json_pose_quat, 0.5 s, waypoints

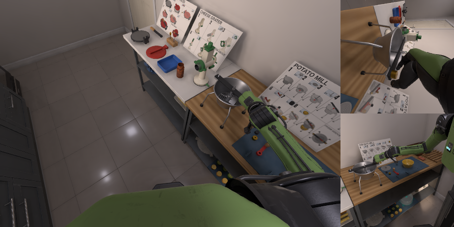R 487 -448 1072, 34 -73 -60, 91 42 0, 22, tips 15 21 124, 15 73 125, 7 43 74, -10 40 66. Base. Camera 118 -8 1633, 52 -5 -85, -10 -99 0
{"arm": {"position": [0.487, -0.448, 1.072], "rotation": [0.377, 0.480, 0.755, -0.241], "gripper": 0.022, "thumb": [0.015, 0.021, 0.124], "index": [0.015, 0.073, 0.125], "middle": [0.007, 0.043, 0.074], "ring": [-0.010, 0.040, 0.066]}, "base": [0.000, 0.000, 0.000]}

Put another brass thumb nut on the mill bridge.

{"arm": {"position": [0.471, -0.445, 1.108], "rotation": [0.353, 0.542, 0.726, -0.234], "gripper": 0.023, "thumb": [0.015, 0.020, 0.124], "middle": [0.006, 0.043, 0.073]}, "base": [0.000, 0.000, 0.001]}
